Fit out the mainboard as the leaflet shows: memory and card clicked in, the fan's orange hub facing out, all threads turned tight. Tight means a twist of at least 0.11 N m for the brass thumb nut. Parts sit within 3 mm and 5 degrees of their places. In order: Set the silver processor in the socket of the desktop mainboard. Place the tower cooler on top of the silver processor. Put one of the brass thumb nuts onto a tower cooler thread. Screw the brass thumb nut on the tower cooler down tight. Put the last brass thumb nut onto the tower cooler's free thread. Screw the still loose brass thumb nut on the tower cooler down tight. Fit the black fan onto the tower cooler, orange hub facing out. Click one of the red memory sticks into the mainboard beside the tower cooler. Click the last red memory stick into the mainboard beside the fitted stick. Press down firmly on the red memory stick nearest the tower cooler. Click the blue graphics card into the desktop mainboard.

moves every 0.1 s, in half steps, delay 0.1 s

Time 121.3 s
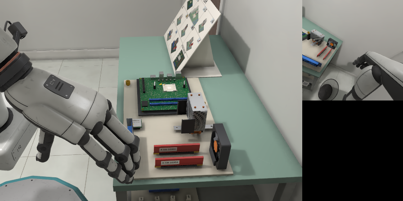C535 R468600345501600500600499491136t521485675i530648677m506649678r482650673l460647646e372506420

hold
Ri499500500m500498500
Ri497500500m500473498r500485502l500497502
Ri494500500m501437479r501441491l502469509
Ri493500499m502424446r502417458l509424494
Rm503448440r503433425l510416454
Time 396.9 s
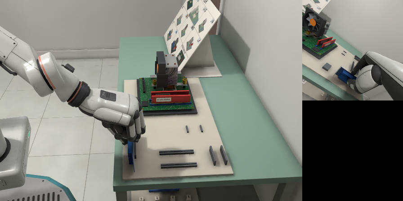C535 R483643405521598502598479506000t522552676i523581678m509562597r486557587l470557578e349545427

R498496502t503525491i505473489m500500496r500501496l500501497
R499478508t504535485i507463482m500500496r500501496l500501497
R500460520t504537484i507462481m500501496r500501497l500501497
R503454553i507462481m500501497r499502498
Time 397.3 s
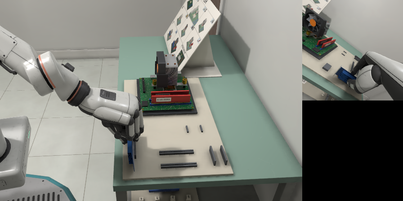C535 R483640406521598502598479506000t522552676i523580678m509562592r486558582l469559574e346546428

R507466587500500502500m500501498r499502498
R508474601
R510476601t505538483r500502499l500500499
R510480603502500502500
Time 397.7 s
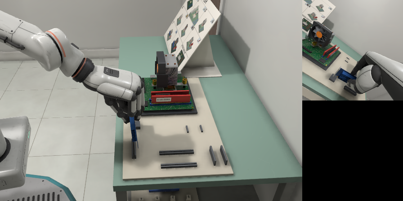C535 R484633424519598501598481506000t521552676i523580678m509564590r485560580l469559573e341547425

R508486603
R509492607
R508496613502498500500
R509498619502498502500
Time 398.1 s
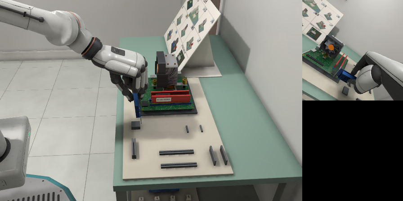C535 R486631447518598501598482506000t521552676i523580678m509564590r486561579l468559572e346546420

R511498620502500502500
R511500618
R509500609502500502500
R507502589t506538484m500500499
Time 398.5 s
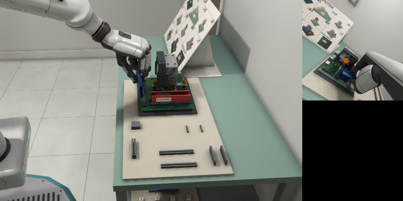C535 R488631473516599500598484506000t521552676i523580678m509564590r486561579l468559572e358545422

R505508554
R502512523
R499510506
hold
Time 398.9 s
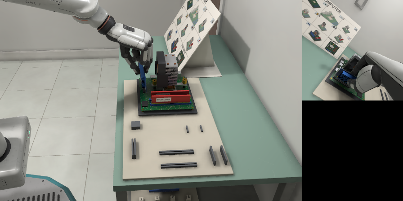C535 R489633484516599501599484506000t521552676i523580678m509564589r486561579l468559572e362545425

R500502500
R500500500
R500502500
R498500500
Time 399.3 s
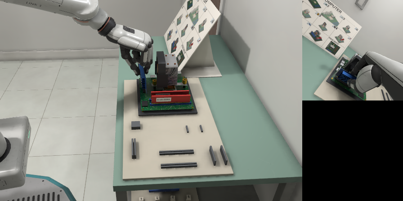C535 R489633484516599501599484506000t521552676i523580678m509564589r486561579l468559572e363545425

hold
Rt507538483
hold
hold
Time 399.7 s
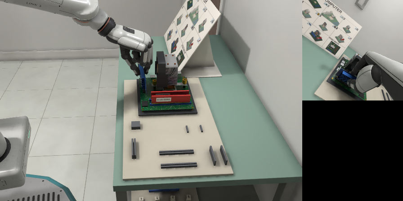C535 R489634484516599501599484506000t521552676i523580678m509564589r486561579l468559572e363545425

R500498500
hold
hold
R498498498
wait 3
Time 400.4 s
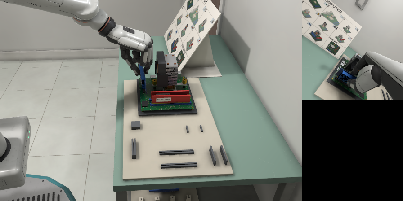C535 R489634484516599501599484506000t521552676i523580678m509564589r486561579l468559572e363545425

hold
hold
R498498498
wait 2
R500502498500506502500
R500506498497512504500
R500506500497510504500
hold
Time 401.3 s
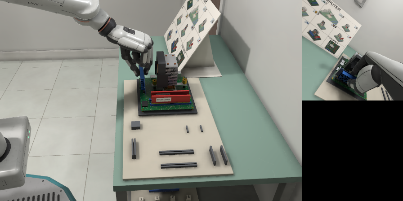C535 R489635484514599499599486501000t521552676i523580678m509564589r486561579l468559572e365545426

hold
hold
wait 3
R500502498502500502500
R500508498502498502500
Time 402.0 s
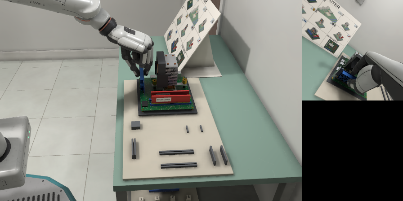C535 R489635484514599499599486500000t521552676i523580678m509564589r486561579l468559572e365545427

R500512498502498502500
R498510498
R498504498
Rt508538483i507463482
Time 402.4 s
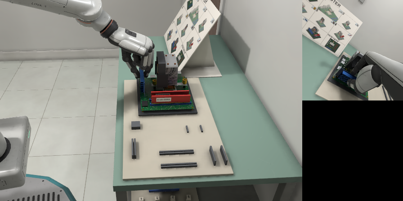C535 R489637484512599500599488501000t521552676i523580678m509564589r486561579l468559572e365545427

hold
hold
R498510500
R498516500
R496520499
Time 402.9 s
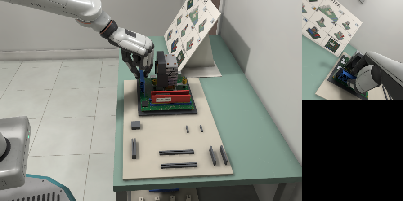C535 R489637484513599500599487501000t522552676i523580678m509564589r486561579l468559572e365545427

R496526499
R496532497t504537484i507461481
R496538497
R494544497
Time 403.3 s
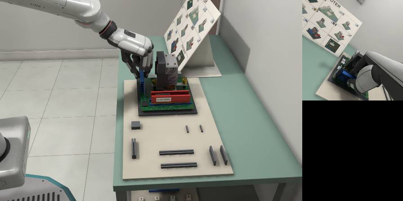C535 R489638484514599501599486501000t521553676i523580678m509564589r486561579l468559572e365545427

R494546497
R496548497
hold
R496546497
hold
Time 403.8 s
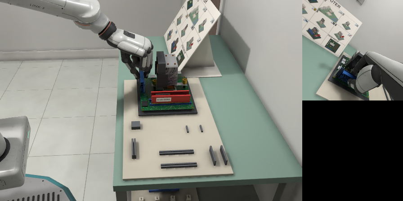C535 R489638485514599501599486501000t520554675i523581678m509564589r486561579l468559572e365545427

hold
R498530498
R501516496
R501502496
R502490498
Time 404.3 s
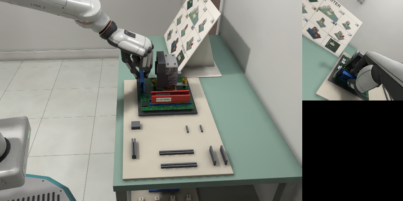C535 R489638484512599500599488501000t521553676i523581678m509564589r486561579l468559572e365545427

R500488498
R500488498
hold
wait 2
R500496498
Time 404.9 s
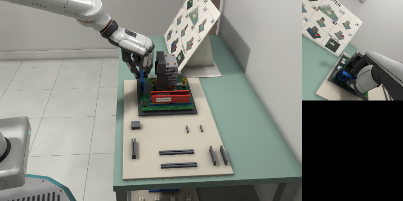C535 R489637484512599500599488501000t521552676i523580678m509564589r486561579l468559572e366545427

R498502498t503529488i505471487
R498504498t501510497i502490497
R498502500t500499500i499500500
Rt499499500i498501500
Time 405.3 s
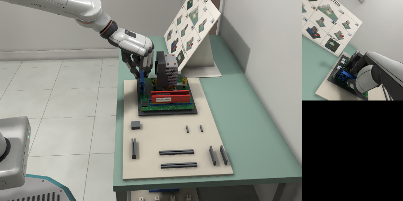C535 R489637484512599500599488501000t521551676i524581679m509564589r486561579l468559572e365545427

R496500497t499499500i498501500
R494500497t500498500i499502499
R494496497t500495500i499505499m500499502r500499502l500499502
R494480499t500491500i498510499m500500503r500500505
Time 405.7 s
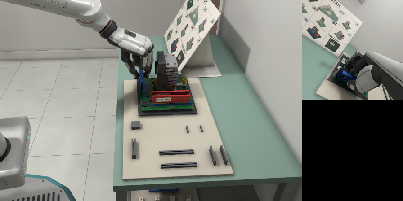C535 R488637484512599500599488501005t521548676i523585678m509563589r486561580l468559572e365545427

R493460495t500498500i499504499m500498510r500499506l501497507
R493446481t500496500i499505500m500499506r500499504l501499504
R495438460t501492500i500507500m500497507r500496506l502497505
R497438437t501487500i500511500m499498505r500498507l502498504
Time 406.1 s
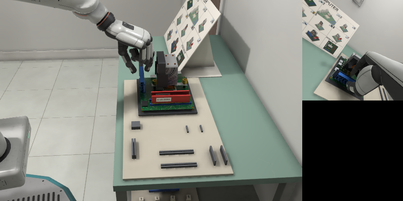C535 R487627480512599500599488501016t521540676i521594678m510561598r486559587l469556579e360545423

R500438419t500490500m499499505r500499506l501498504
R501442415r500500503
R500444421m500501502r500500502l500501502
R499454435m500501502
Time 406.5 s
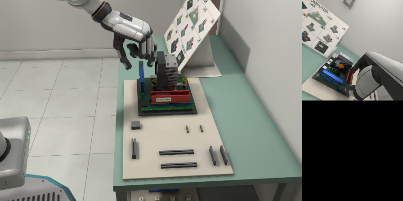C535 R487614463512599501599488501029t521531676i522602678m509560603r486557593l470554583e351545420

R501466451m500501502l500501502
R501484474m500501502
R500494490
Rm500501501
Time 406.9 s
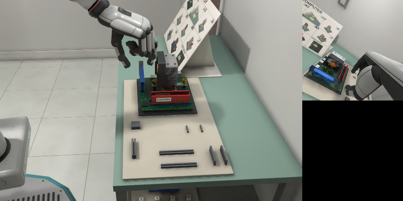C535 R487610457512599501599488501030t521530676i522603678m509561605r486558594l469555585e349545420

hold
hold
hold
R500500500
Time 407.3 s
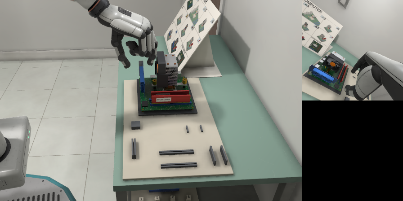C535 R487610457512599500599488501031t521530676i522603678m509562605r486558594l469555585e349545420

hold
hold
hold
hold
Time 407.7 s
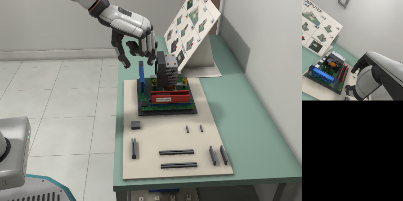C535 R487610457512599500599488501031t521530676i522603678m509562605r486558594l469555585e349545420

hold
hold
hold
hold
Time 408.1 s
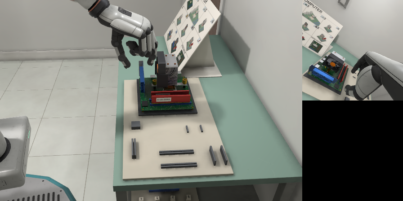C535 R487610457512599500599488501031t521530676i522603678m509562605r486558594l469555585e349545420

done
